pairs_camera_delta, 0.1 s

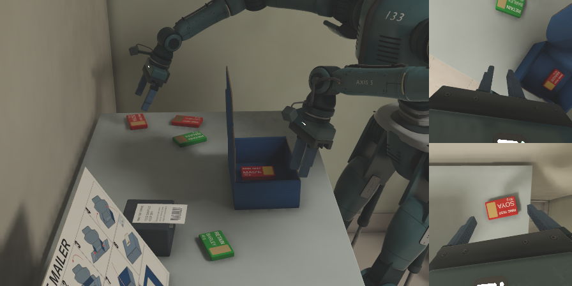R -226 -138 1966, -43 84 32, -26 -45 85, 109. L 191 56 1407, -23 91 35, -37 -42 83, 29. Base. Camera 850, -1 -89 -45

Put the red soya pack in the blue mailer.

R: position x=-12 y=+30 z=+11 rotation rx=+0.0 ry=+0.5 rz=+0.2 | L: position x=+0 y=+0 z=+0
